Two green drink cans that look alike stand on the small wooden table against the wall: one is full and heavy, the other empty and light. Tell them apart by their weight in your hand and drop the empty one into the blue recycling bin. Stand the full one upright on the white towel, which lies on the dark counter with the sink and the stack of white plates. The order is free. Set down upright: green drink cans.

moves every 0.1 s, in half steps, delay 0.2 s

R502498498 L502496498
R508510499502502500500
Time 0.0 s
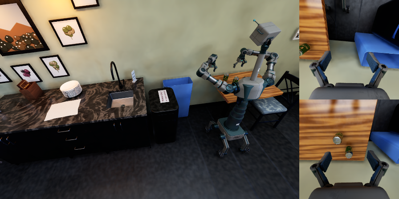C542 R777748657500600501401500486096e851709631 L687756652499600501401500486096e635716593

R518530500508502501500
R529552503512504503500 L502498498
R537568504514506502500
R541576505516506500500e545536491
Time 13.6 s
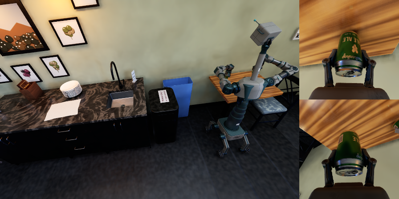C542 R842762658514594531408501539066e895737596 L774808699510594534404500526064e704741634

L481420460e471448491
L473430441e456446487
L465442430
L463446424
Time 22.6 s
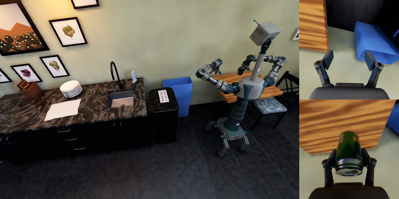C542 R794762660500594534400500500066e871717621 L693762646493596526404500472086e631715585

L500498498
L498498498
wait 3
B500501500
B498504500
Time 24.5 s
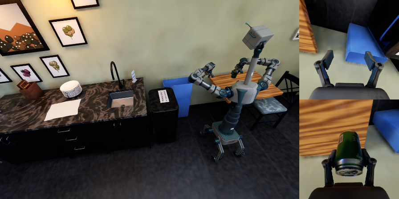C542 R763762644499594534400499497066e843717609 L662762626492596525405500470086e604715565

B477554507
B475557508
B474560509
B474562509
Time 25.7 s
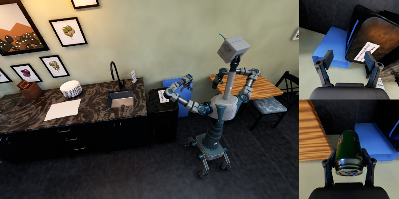C542 R679762594496594534401500489066e759717564 L579762568490596525408500462086e524715501

B471566510
B472565509
B472565509
B473564509
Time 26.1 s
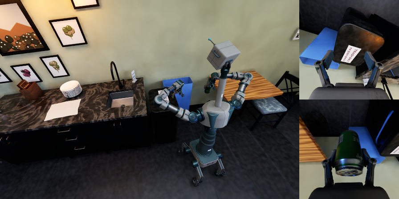C542 R650762574495594534401500486066e732717547 L551762545490596524409500459086e498715477

B474562509
B474559509
B475557508
B476554507
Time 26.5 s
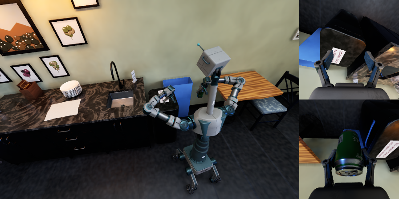C542 R626762558494594534401500484066e712717534 L528762526489596524410501457086e480715459

B478551507
B479548507
B481546507
B482542506
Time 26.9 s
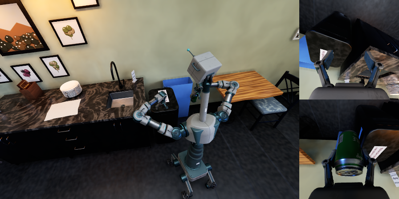C542 R602762539493594533402500481066e685717516 L505762505489596524411501455086e456715434

B484538505
B485534505
B487530504
B489526504
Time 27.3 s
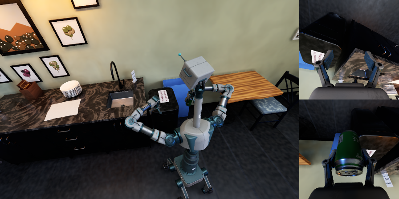C542 R586762526493594533402500480066e670717505 L489762491488596524412501453086e442715420

B491522503
B492518502
B494513502
B496509502
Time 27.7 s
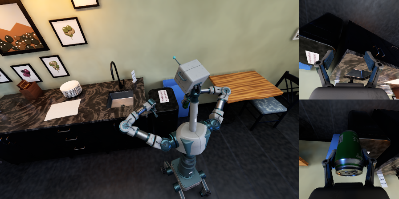C542 R577762519493594533402500479066e661717498 L481762483488596523412501452086e434715411

hold
B500502500
B502503500
B503507500
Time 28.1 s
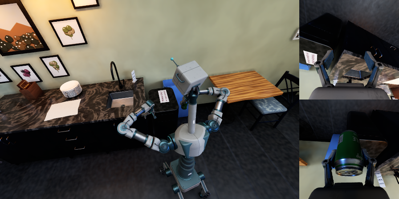C542 R575762517492594533402500478066e659718496 L478762481488596523412501452086e432715409

B504511500
B504515500
B505518500
B507520500
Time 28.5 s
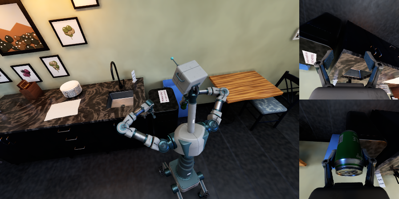C542 R572762518492594533402499478066e656717497 L476762481487596523412500452086e429715408

B508523500
B509527500
B510530500
B511533500
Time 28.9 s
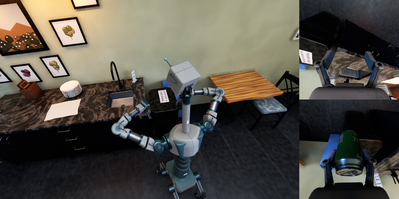C542 R561762517492594533402499478066e646717496 L465762480488596523412500452086e419715407

B512536501
B513539501
B514542500
B515545500
